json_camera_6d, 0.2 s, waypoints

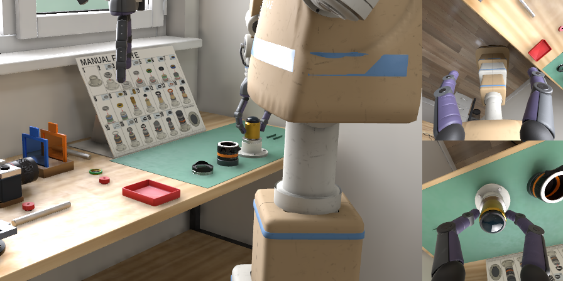R 120 -37 1920, -3 97 26, -85 11 -52, 47, tips 0 -32 146, 0 32 146. L -155 -130 1194, -3 96 26, -5 -26 96, 126, tips 0 75 146, 0 -74 147. Base. Camera 546, 3 -96 -26
{"right": {"position": [0.120, -0.037, 1.920], "rotation": [0.534, 0.234, -0.812, -0.845, 0.114, -0.522], "gripper": 0.047, "thumb": [0.000, -0.032, 0.146], "index": [0.000, 0.032, 0.146]}, "left": {"position": [-0.155, -0.130, 1.194], "rotation": [-0.998, -0.014, -0.058, -0.052, -0.265, 0.963], "gripper": 0.126, "thumb": [0.000, 0.075, 0.146], "index": [0.000, -0.074, 0.147]}, "base": [0.000, 0.000, 0.000]}

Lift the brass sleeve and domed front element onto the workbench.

{"right": {"position": [0.119, -0.038, 1.920], "rotation": [0.057, 0.260, -0.964, -0.998, -0.016, -0.063], "gripper": 0.048, "thumb": [0.000, -0.033, 0.146], "index": [0.000, 0.032, 0.146]}, "left": {"position": [-0.155, -0.130, 1.194], "rotation": [-0.998, -0.013, -0.058, -0.052, -0.265, 0.963], "gripper": 0.126, "thumb": [0.000, 0.075, 0.146], "index": [0.000, -0.074, 0.147]}, "base": [0.000, 0.000, 0.000]}
